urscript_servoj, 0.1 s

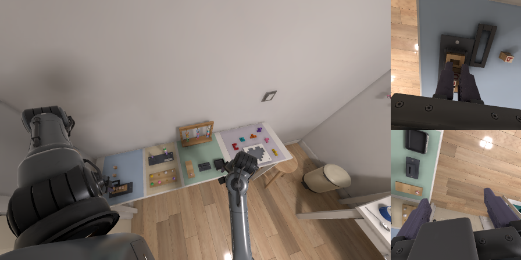R joints 27 -11 -45 85 27 -115 19, 458 68 300, 0 0 -100, 0 -100 0, 94. L joints -19 85 -92 97 22 -12 56, -84 534 76, 0 0 -100, 49 87 0, 14. Torso joints 743. Base. Camera 207 54 964, 38 43 -82, 75 -66 0
servoj([0.4632, -0.1963, -0.7781, 1.4910, 0.4769, -1.9986, 0.3396]) # right
rq_move(0) # right
servoj([-0.3347, 1.4765, -1.6068, 1.6959, 0.3768, -0.2066, 0.9843]) # left
rq_move(218) # left
set_torso([0.743])
set_base([0.000, 0.000, 0.0000])

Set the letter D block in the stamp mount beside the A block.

servoj([-0.3350, 1.4500, -1.6026, 1.6657, 0.3717, -0.2030, 1.0217]) # left
rq_move(255) # left
set_base([0.000, 0.000, -0.0003])
